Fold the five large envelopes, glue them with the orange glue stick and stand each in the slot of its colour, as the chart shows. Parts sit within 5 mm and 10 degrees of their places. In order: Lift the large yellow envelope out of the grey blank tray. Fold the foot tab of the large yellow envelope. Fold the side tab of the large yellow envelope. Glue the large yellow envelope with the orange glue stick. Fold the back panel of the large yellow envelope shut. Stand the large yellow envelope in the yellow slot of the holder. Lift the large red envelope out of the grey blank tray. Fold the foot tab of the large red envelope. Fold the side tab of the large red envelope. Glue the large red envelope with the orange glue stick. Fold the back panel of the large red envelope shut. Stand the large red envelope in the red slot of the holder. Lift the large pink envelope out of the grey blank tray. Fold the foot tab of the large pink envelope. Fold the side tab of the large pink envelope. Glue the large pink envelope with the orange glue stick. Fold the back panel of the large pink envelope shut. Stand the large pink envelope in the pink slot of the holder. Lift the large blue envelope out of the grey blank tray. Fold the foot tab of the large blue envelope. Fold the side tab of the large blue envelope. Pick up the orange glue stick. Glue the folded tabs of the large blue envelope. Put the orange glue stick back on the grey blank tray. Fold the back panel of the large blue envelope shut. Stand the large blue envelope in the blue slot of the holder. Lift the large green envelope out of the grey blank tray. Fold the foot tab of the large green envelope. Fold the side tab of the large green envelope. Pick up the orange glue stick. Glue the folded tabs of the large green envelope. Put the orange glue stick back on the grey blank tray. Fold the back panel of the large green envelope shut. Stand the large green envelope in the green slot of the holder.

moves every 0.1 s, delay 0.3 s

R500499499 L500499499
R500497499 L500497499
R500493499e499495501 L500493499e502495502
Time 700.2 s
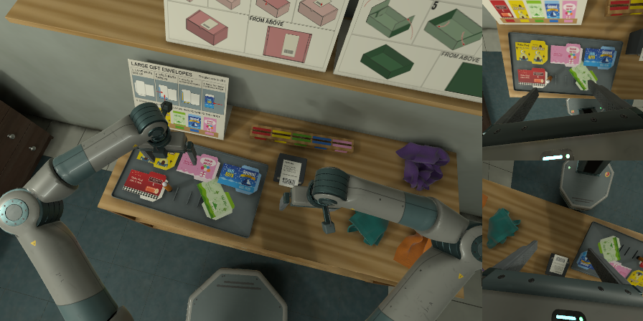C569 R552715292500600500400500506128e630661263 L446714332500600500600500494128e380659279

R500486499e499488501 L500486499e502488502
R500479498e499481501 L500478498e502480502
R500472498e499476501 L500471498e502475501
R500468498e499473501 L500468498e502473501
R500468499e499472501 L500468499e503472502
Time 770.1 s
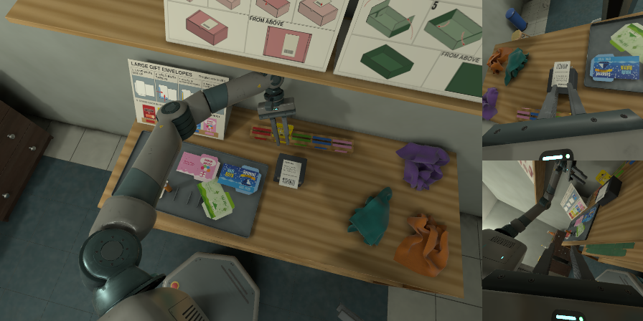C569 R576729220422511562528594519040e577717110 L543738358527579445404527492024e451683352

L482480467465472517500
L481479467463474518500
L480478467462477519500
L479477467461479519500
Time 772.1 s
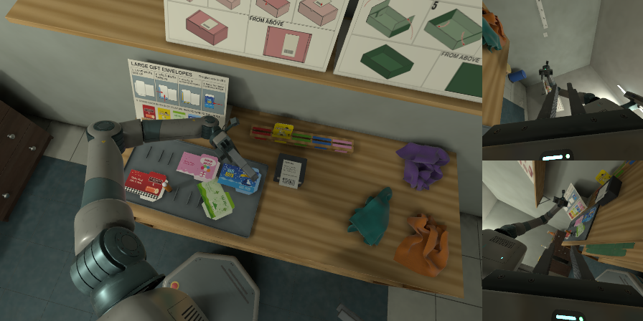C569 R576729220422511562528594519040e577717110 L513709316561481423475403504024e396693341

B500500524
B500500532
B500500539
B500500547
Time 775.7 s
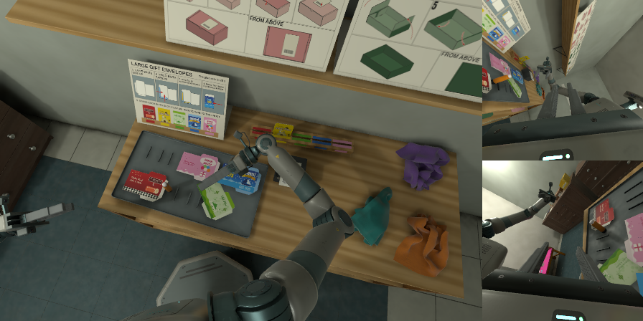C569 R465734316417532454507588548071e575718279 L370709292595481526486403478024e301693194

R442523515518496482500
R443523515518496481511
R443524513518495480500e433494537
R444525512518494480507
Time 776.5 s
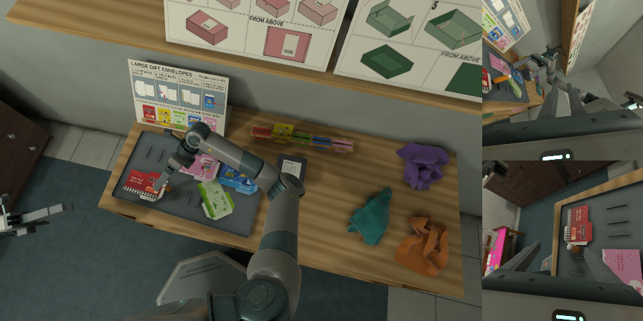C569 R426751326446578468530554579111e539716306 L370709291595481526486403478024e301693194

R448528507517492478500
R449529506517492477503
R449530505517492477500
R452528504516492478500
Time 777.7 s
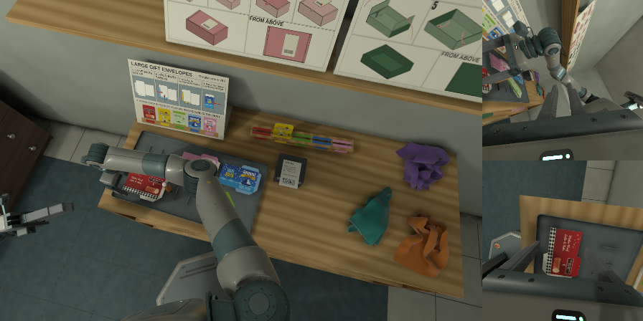C569 R389772332500600500527500596114e472700311 L370709291595481526486403478024e301693194

hold
hold
R502499499
hold
R502505500
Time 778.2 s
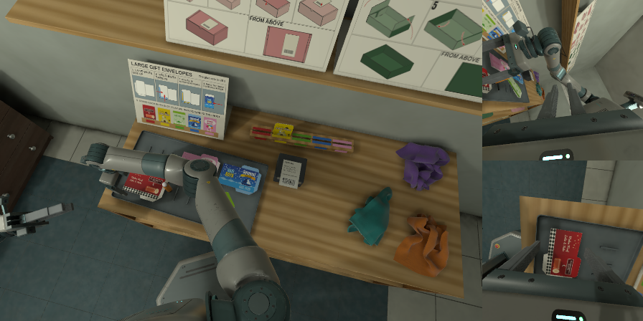C569 R388772332500600500527500596114e471700311 L369709291595480526486403478024e301693194

R503515502
R503523503
R503525502
R502522501500500500500
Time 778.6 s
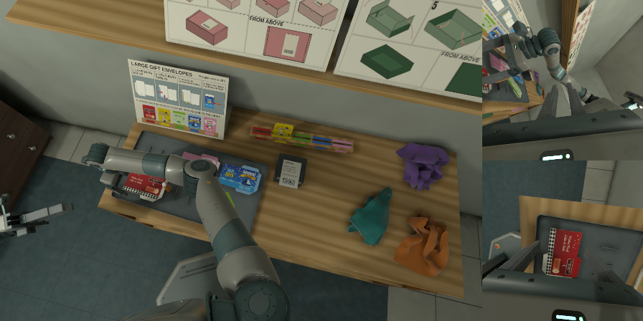C569 R388773332500600500527500596114e472700311 L369709291595480526486403478024e301693194

R502519500
R501515499
hold
hold
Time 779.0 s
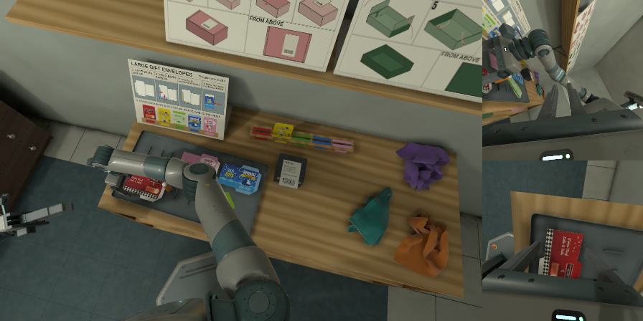C569 R389781333500600500527500596114e471702309 L369709291595481526486403478024e301693194

hold
hold
R502499500500500500478
hold
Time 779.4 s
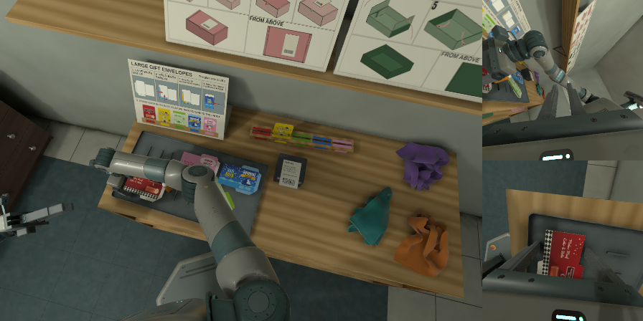C569 R389784333500600500527500596114e470703308 L369709291595481526486403478024e301693194

hold
hold
hold
hold
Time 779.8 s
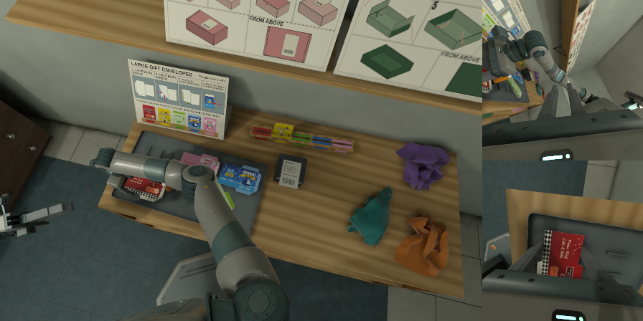C569 R389784333500600500527500596094e470703308 L369709291595481526486403478024e301693194

hold
R501486498
R503472497498500501500e505495506
R507458492494500504500
R513450486489500507500
R518445481485500511500
R522442477481500514500
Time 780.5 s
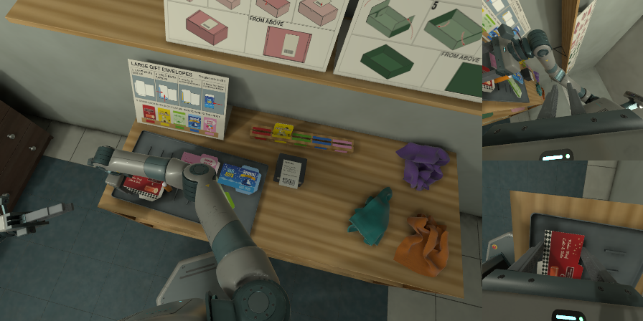C569 R389779332500600499527501596094e471703309 L369709291595480526486403478024e301693194

R524440475478500516500
R526438475476499517500
R527437475474499519500
R527436476473499521500e544514498
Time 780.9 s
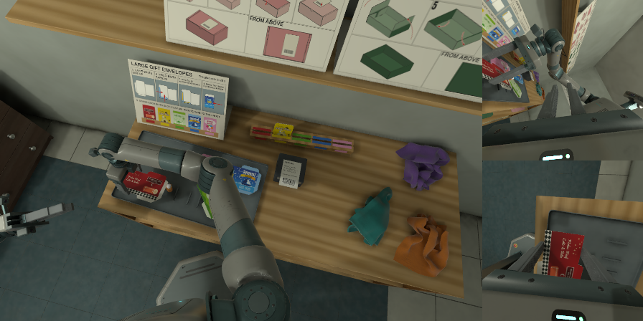C569 R395762326487598483526520594094e483702314 L370709291595481526486403478024e301693194

R529437476470499524500
R530436478469499526500
R531438481467499528500
R531439484466499529500 L505499499
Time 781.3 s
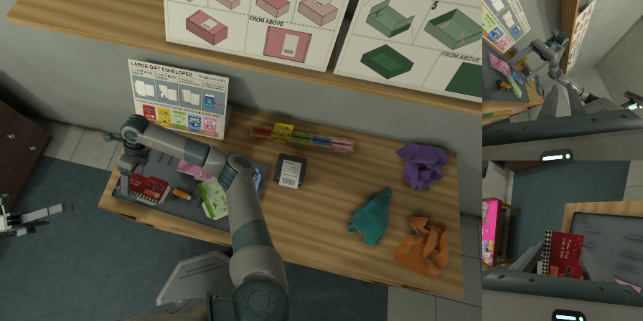C569 R403742319468584457518550584094e499705317 L369709291595481526486403478024e301693194

R531443487465500530500 L524501500503499496500
R531446490465500530500 L546502501506498491500
R531451493465501531500e510537466 L563504501509497488500
R532454497465501531500 L569504502510497487500
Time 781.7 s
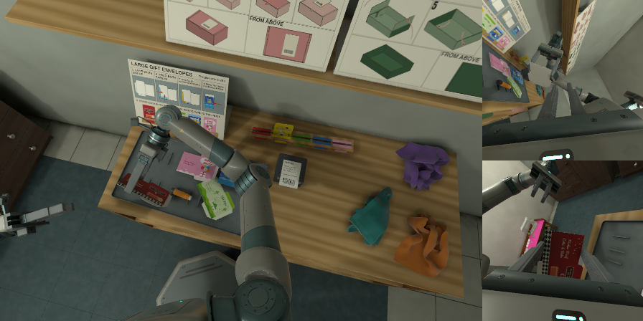C569 R412722313447550432497579561094e513713312 L370709291595480526486403478024e301693194

R532459500464502531500 L571504501510496487500
R532463503464502531500 L571504501510496487500
R532467506464502530500 L571504501510496487500
R532470509464502530500 L571504501510496487500e557558512
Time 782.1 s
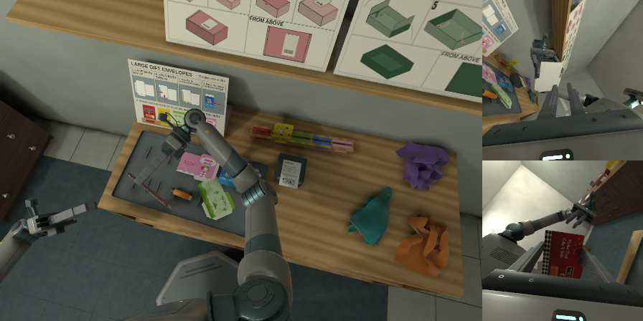C569 R422706311438502422468591528094e518724302 L389711292590466526474409469024e307705196

R532474512464502530500 L571505501509495486500
R531478513466502528500 L568505501508495487500
R523486510475501520500 L549503501506496491500
L527500500
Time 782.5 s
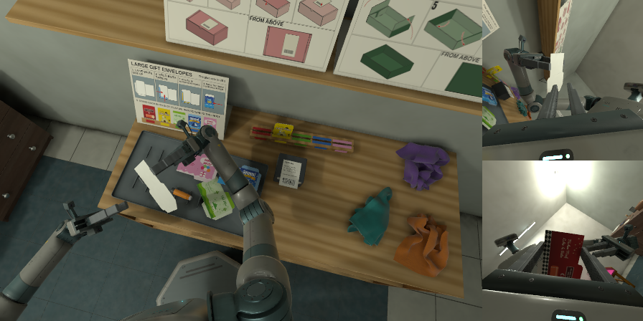C569 R432695313444452433439579494094e517735288 L412712293583449524463418457024e323724199

R506497502494500505500
hold
L501500499
hold
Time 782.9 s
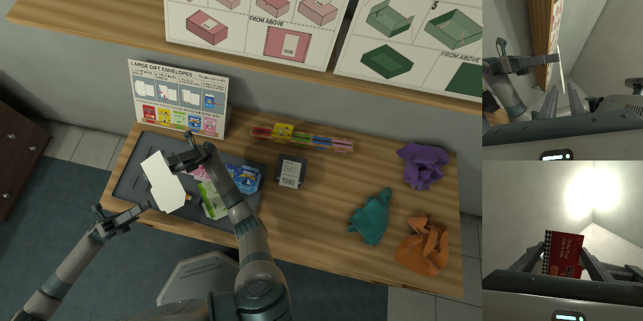C569 R439691316456426450424561477094e511743276 L427713293576440524456425450024e339737202

hold
hold
R500499498
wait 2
R501499498
hold
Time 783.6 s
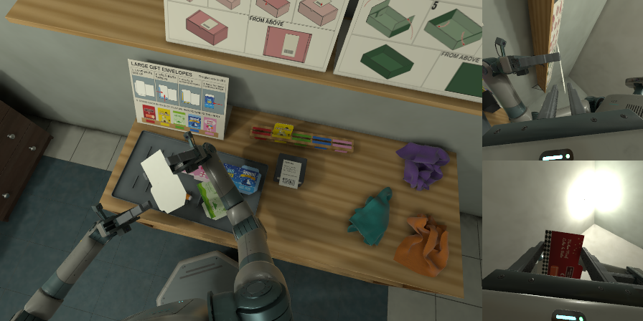C569 R439691316457425451424560476094e511743275 L428714293576440524457425450024e340737202

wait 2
L510491502
L519484505
L525478507500501500500
L526479507
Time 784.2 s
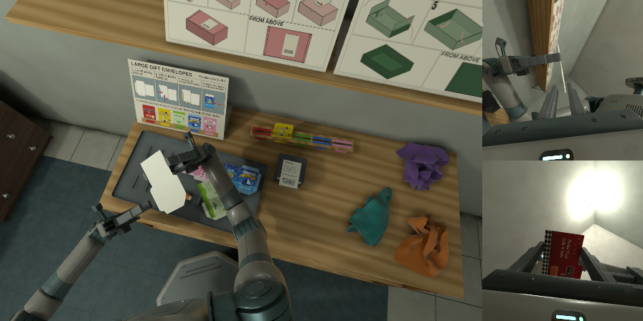C569 R439690316457425451424560476094e511743275 L428714293576440524457425450024e340737202

L523482506
L518485505
L512490503
hold
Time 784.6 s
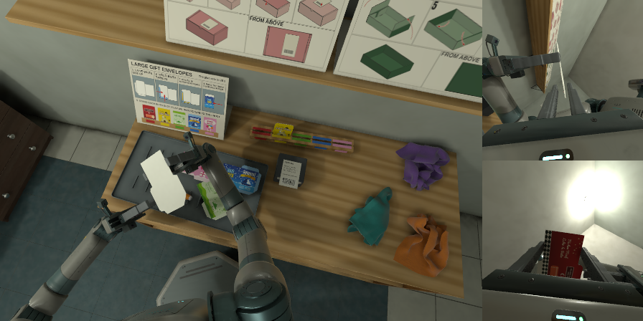C569 R439691316457425451424560476094e511743275 L435707296576440524456425451024e342738206

hold
L501499499500500500476
hold
hold
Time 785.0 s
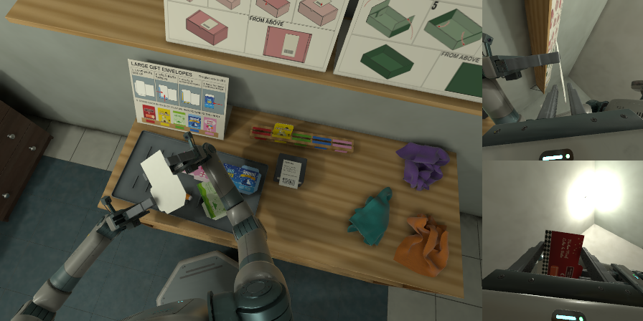C569 R439690316457425451424560476094e511743275 L439704297576440524456425451024e343739208

R501499499500500500497 L501499499
hold
hold
R501499499500500500516
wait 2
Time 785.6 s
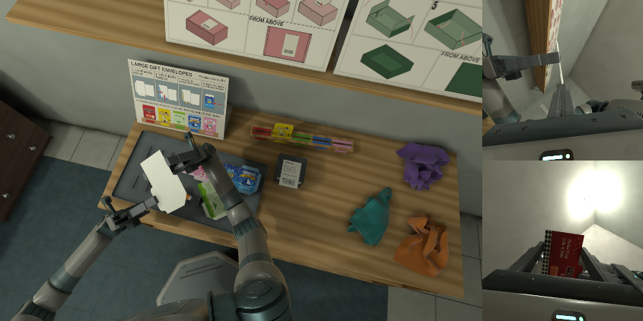C569 R439690316456425451424560476094e511743275 L439704297576440524456425451000e343739208

hold
R501500500
R505506504
R511511508501501499482
R523507510504502495500
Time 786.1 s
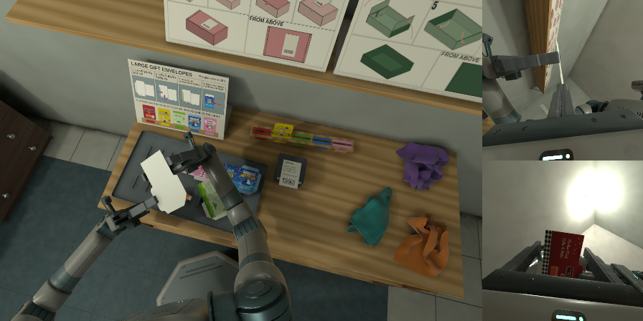C569 R439690316456425451424560476110e511743275 L439704297576440524456425451000e343739208

R534499509506503490469
R544490507509505485500
R549488505511506481484 L501502499499499501500
R544501503514507478500 L499514500497497507500
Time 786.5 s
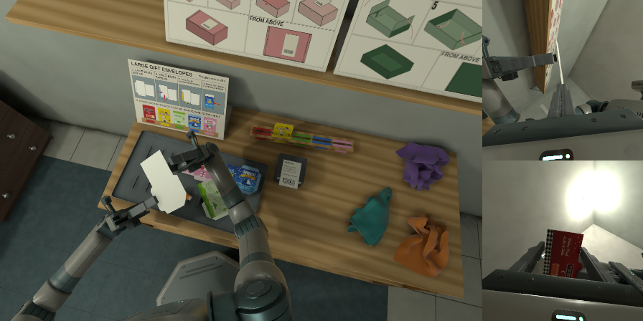C569 R442693318455426450424561477092e513742277 L439704297576440524456425451000e344739208

R535521501515508476489e561481507 L496530501494495514500
R523545500517509474500e551484501 L494541501492493519500
R515562499518509474489 L492547501491493521500
R511572499518509473500 L492548501490492521500
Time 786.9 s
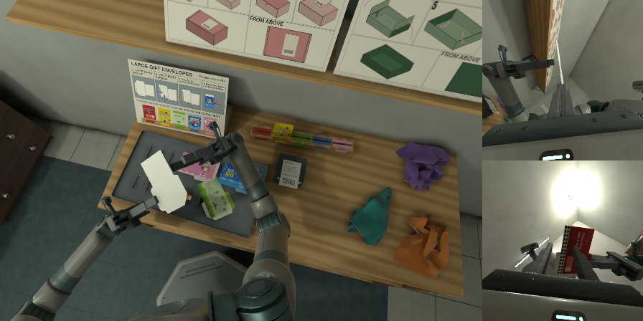C569 R456691320439443446437577490051e534738280 L439706297577442525458423451000e343738208

R509576498518509473490 L492549501490492521500
R507576497518509474500 L492549501490492522500e475480491
R504571495516508477500 L492547501491493521500e477481495
R494559488512506483500 L493533501494495515500e484486498
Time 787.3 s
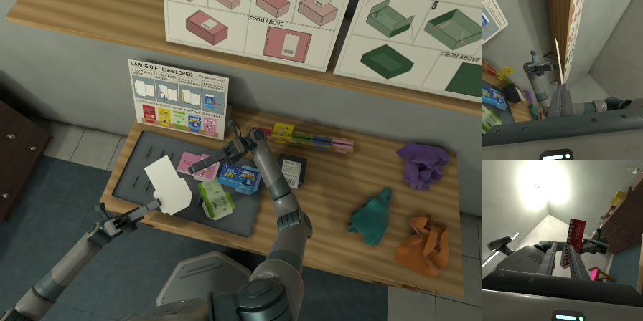C569 R462708320421474445462592511029e550734280 L437720298585463536480412457000e333733203

R484545482507503490500 L495518500e490491501
R484527484504501495500 Le495496502
hold
R496504496
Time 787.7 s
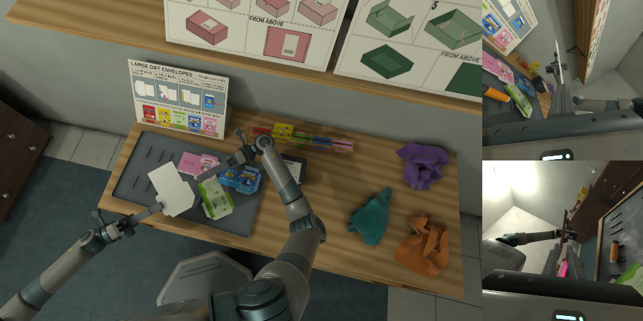C569 R463732319413505451489595530019e559732275 L434735298588486546503406465000e326727200

hold
hold
hold
R495499496500501500492
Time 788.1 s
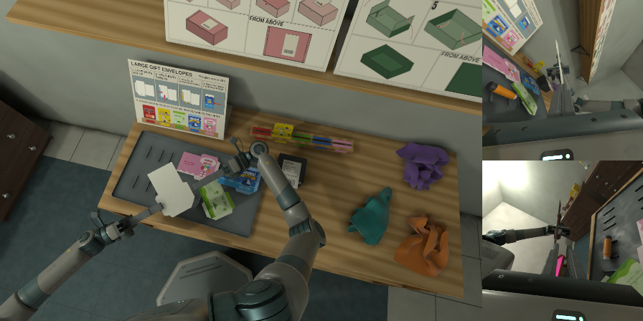C569 R459739315413511452493594534019e558734272 L434737299588489547506406466000e325726200

R491498494500502500500
R491494492
R493488491
R496484491
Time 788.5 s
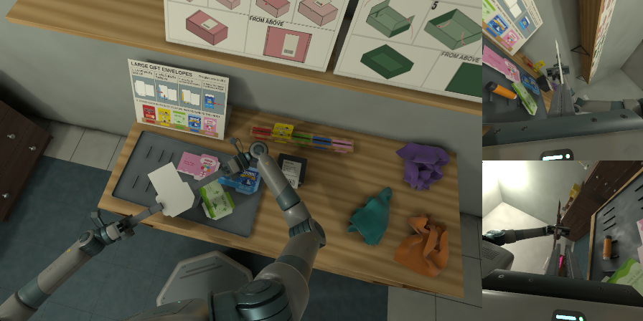C569 R459739315413511453493594534011e558734272 L434737299588489547506406466000e325726201

R497483491
R498487493
R498492495
R495498495
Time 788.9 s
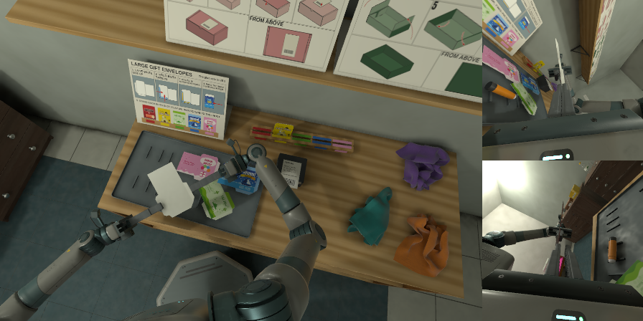C569 R456736312412511454494594534011e559734270 L434737298588489547506406466000e325726200

R491502494
R488503493
R487504493
R490503494
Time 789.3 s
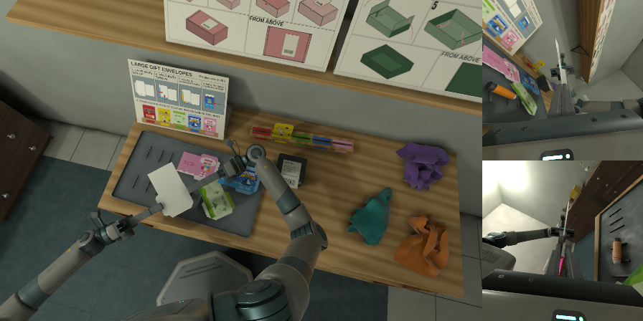C569 R455734311412511454494594534011e559734270 L434737298588489547506406466000e325726200

hold
hold
hold
R500499499500500499488
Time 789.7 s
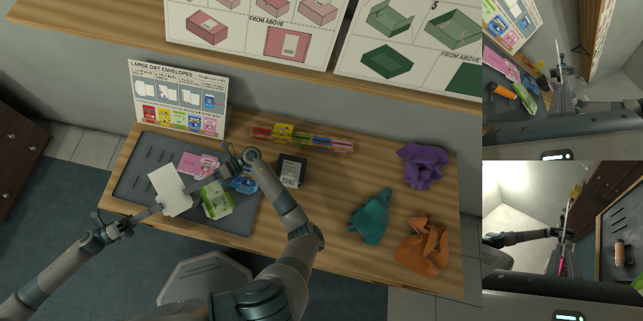C569 R451735309412511454493594534012e557736269 L434737299588489547506406466000e325726201

hold
L501499499500500500500
R500500499500500500500
hold
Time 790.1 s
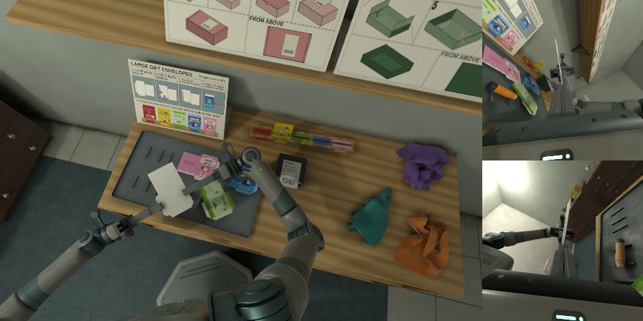C569 R451735309412511454494594534001e557736269 L434737299588489547507406467000e325726201

hold
hold
hold
hold
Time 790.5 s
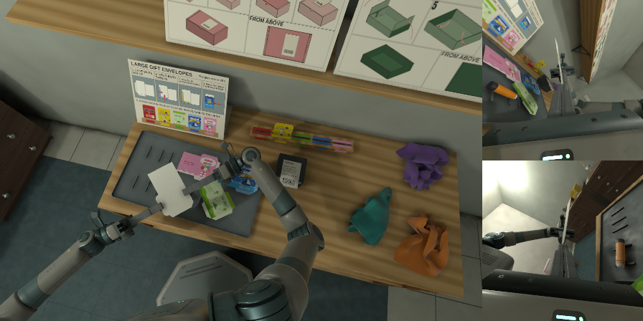C569 R451735309412510453493594533001e557736269 L434737299588490547507406467000e325726201

hold
R500500499500500499512
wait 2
L500499499
R503498500
R515497502
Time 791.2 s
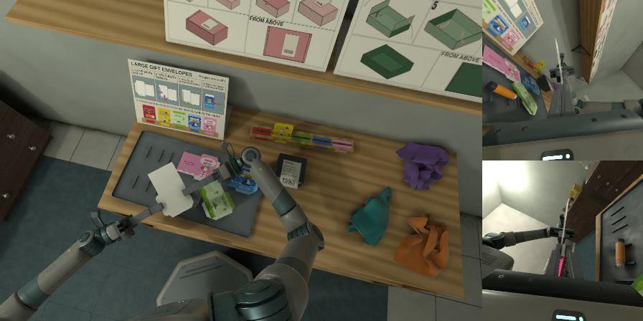C569 R451735309412511453494594533012e557736270 L434737299588490547507406467000e325726201

R528498503
R535509494
R533521482
R522527472e513505469
R507526468e505508469
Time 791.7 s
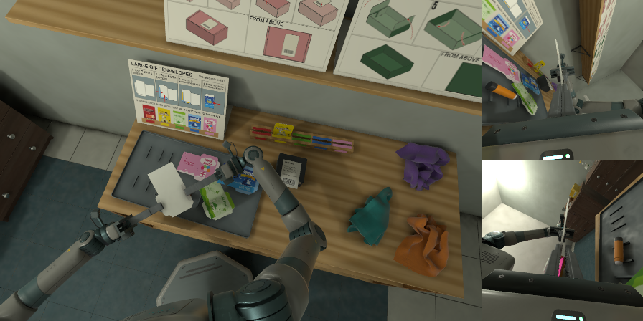C569 R455735310412511453494594533012e560734269 L434737299588489547506406467000e325726201

R485520468
R469512471
R471501478
R482491487
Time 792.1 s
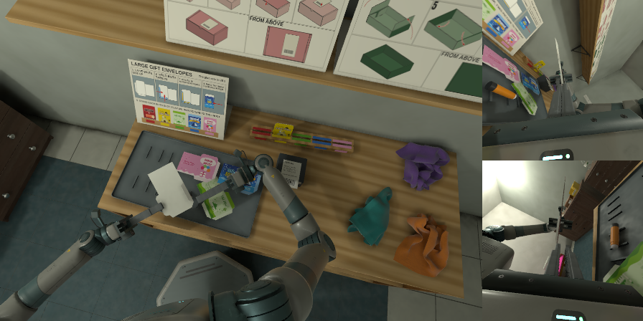C569 R463742303412511454494594533012e565735261 L434737298588489547507406467000e325726201

R493484492
R498482495
R499485496
R499491498
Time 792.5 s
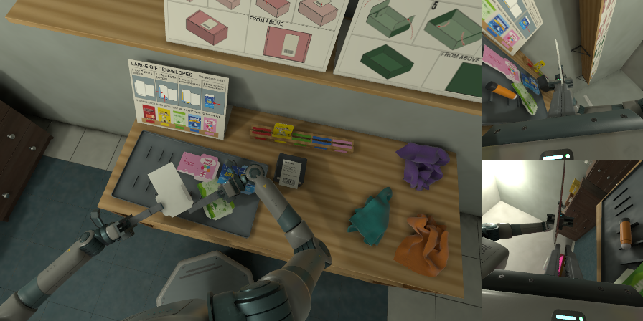C569 R455744295412511453494594533012e562738256 L434737299588489547506406467000e325726201

R498495503
R496497508
R494497511
R493497512
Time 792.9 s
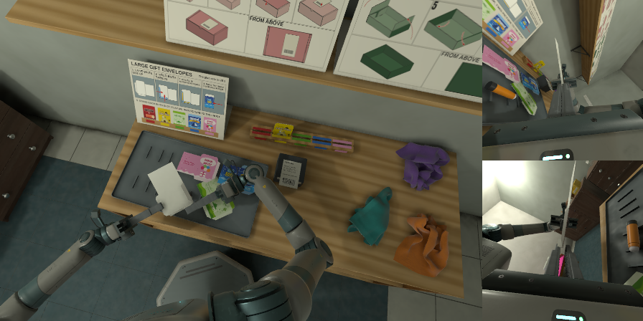C569 R454740294412511453494594533012e563737257 L434737299588489547506406467000e325726201

R495498508
hold
hold
hold
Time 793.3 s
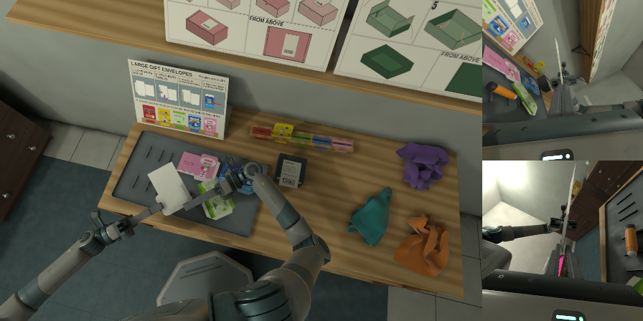C569 R453739297412511453494594533012e561737260 L434737299587489547507406467000e325726200

R500499499501500500487
hold
hold
R500501500500501500500
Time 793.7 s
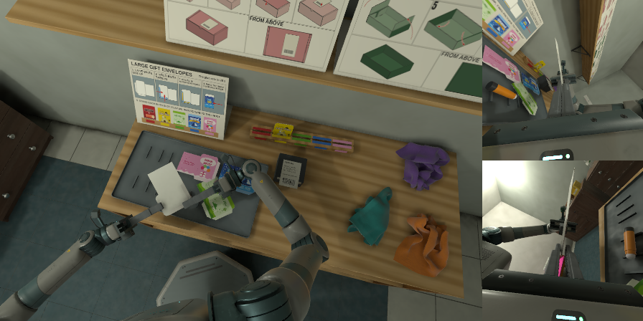C569 R452739299412511453494594533012e560737261 L434737299588490547507406467000e325726201

hold
hold
hold
hold
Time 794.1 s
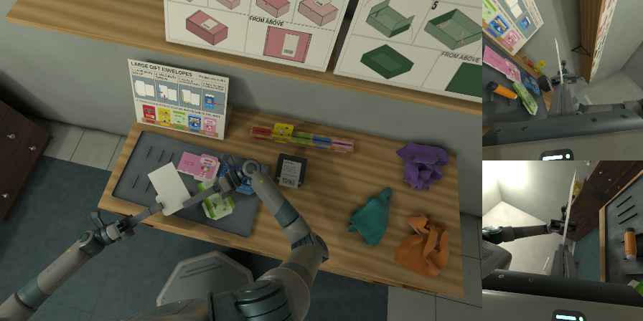C569 R452738298412510453493594534001e560737261 L434737299588490547507406467000e325725201

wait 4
R500499499500500500500
hold
hold
hold
R500499499500500500500
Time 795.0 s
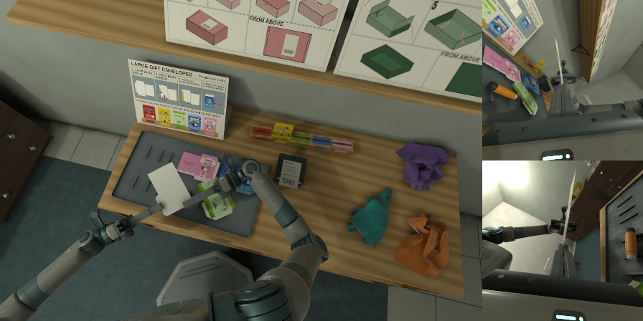C569 R452738298412509453492594533001e560738261 L434737299588490547507406467000e325725201

hold
hold
hold
R500499499500500500514
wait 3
R505499502
R522498511501501499500
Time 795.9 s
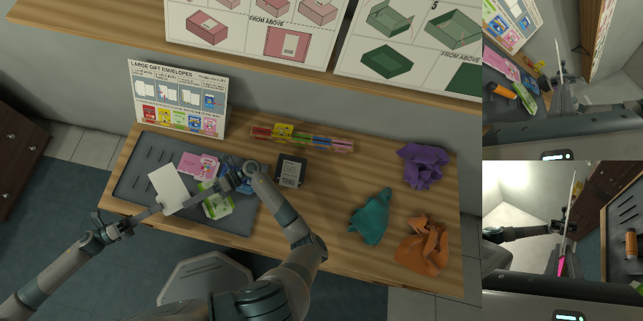C569 R452738298412509453492594533014e560738261 L434737298588490547507406467000e325725201

R537498520503501498503
R539500522510501499500
R528503519519499500504 L497499498
R510508512530498501500 L484499495
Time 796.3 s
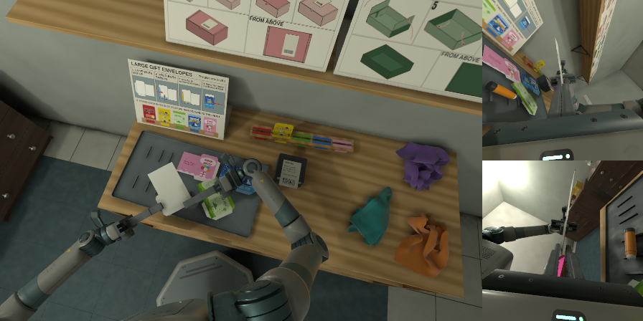C569 R453738299412510453493594533014e561737261 L434737298588489547506406467000e325726201

R495511507539497501504 L469499491
R486513504544495501500 L458500488
R484514503546493501504e492504502 L454499486
R484514503546490501500 L453499486
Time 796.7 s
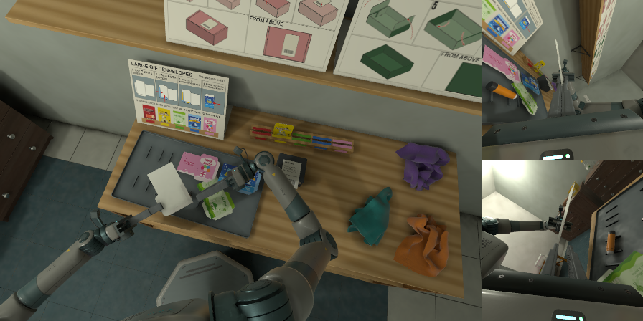C569 R464739306412518455493587549021e566733264 L433737298588489547507406467000e324725200

R486514504546488501504 L453499486
R487514504545485500500 L453499486
R488513504544484500504 L454499486
R488513504543482499500 L454499487e487481482
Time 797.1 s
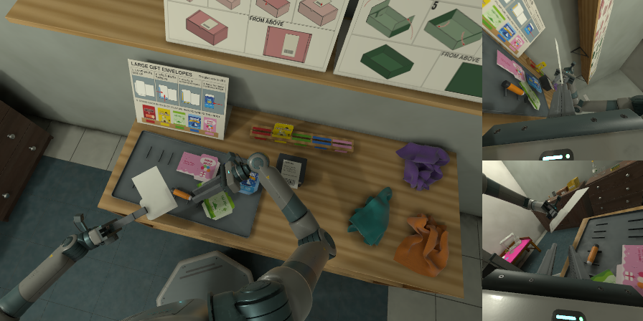C569 R459744308415538464487552584029e565734264 L418737294588490547507406467000e318719193

R489512504543480499504 L457499487
R489512504542478498500 L470499491
R490512504541476497503e492498513
R491512504539475496500
